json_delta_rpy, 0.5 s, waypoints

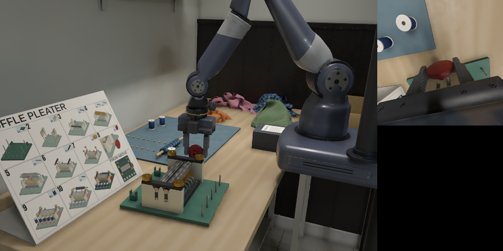R 420 152 81, 0 -1 -100, -100 -9 0, 52. Base. Camera 5 1119 510, 40 -87 -31, -91 -42 2

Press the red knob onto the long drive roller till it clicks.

{"arm": {"position": {"x": -5.0, "y": 12.5, "z": -33.9}, "rotation": {"roll": 0.4, "pitch": 0.2, "yaw": 0.3}, "grip": 0.39}, "base": {"forward": 0.1, "left": -0.1, "turn_left": 0.0}}
